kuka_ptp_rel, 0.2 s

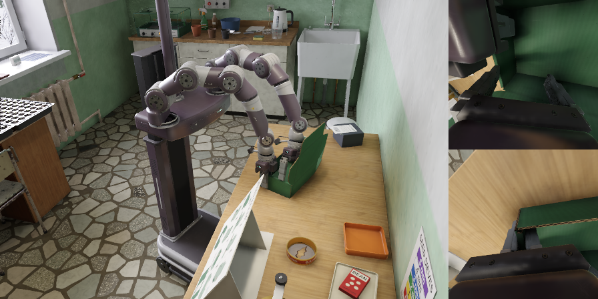R joints -25 56 25 78 -11 20 38, 452 -18 26, 5 -5 -100, 3 100 -5, 14. L joints -9 58 22 68 42 33 -42, 536 33 68, 6 -38 -92, 26 90 -35, 94. Torso joints 784. Base. Camera 1059 -1065 947, -53 67 -52, 80 60 -5

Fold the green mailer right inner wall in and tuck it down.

R: PTP_REL {A1 -0.09, A2 -0.07, A3 0.09, A4 0.02, A5 -0.34, A6 0.04, A7 0.36}
R: GRIP(29.4)
L: PTP_REL {A1 -0.02, A2 -0.17, A3 0.11, A4 0.15, A5 0.13, A6 -0.12, A7 -0.13}
L: GRIP(93.9)
